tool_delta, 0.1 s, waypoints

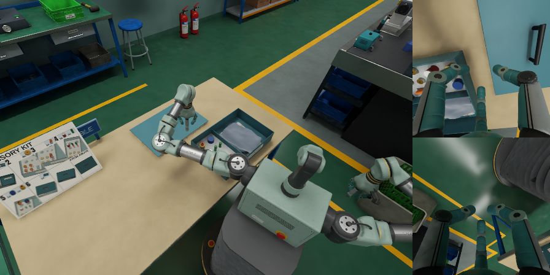R 752 913 442, 0 100 0, -82 0 58, 27, tips 0 -21 146, 19 11 147, -19 11 147. L -63 913 856, 0 100 0, -89 0 45, 50, tips 0 33 147, 29 -17 147, -29 -17 147. Base. Camera 1062, 4 77 64, 100 -5 0

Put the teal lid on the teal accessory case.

R500500500500500500501t500500500i500500500m499500500 L521508500500500498499t500500500i499500500m500500500 B508499494
